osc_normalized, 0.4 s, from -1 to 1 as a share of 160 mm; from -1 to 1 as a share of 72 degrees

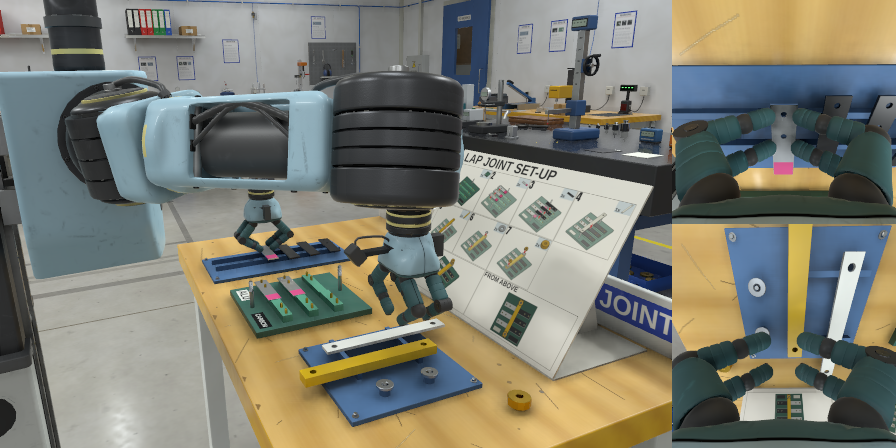R 407 -233 87, 0 0 -100, 9 100 0, 22, tips 19 -19 109, 19 19 109, -19 19 109, -19 -19 109. L 410 336 21, 0 0 -100, 100 -10 0, 14, tips 19 15 109, 19 -15 109, -19 -15 109, -19 15 109. Base. Camera 6 -778 425, 45 85 -28, 88 -48 -2

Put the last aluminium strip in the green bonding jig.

[0.000, 0.000, 0.000, 0.000, 0.000, 0.000, 0.61, 0.000, 0.000, 0.000, 0.000, 0.000, 0.000, 0.000, 0.000, 0.000, 0.000, 0.000, 0.000, 0.052, -0.540, 0.129, 0.000, -0.001, 0.008, 1.00, 0.000, 0.000, 0.000, 0.000, 0.000, 0.000, 0.000, 0.000, 0.000, 0.000, 0.000, 0.000, 0.000, 0.000, 0.000]
